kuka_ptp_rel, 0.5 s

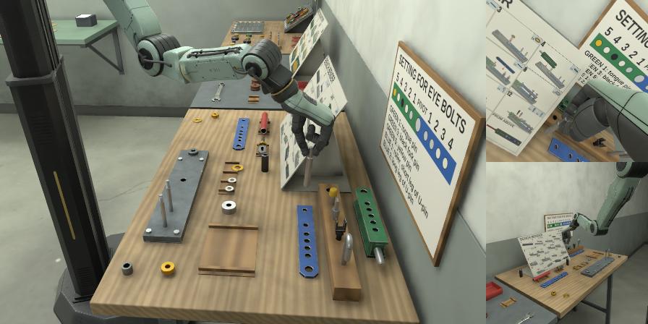R joints 52 35 68 20 -72 -34, 578 -502 151, 0 -1 -100, 94 -33 1, 0, tips 20 44 149, 23 69 151, 8 53 77, -14 51 67. Torso joints 791. Base. Camera 210 -1308 626, 20 84 -50, 97 -24 -1

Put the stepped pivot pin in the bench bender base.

PTP_REL {A1 6.01, A2 -14.77, A3 24.52, A4 2.32, A5 -11.15, A6 -1.80}
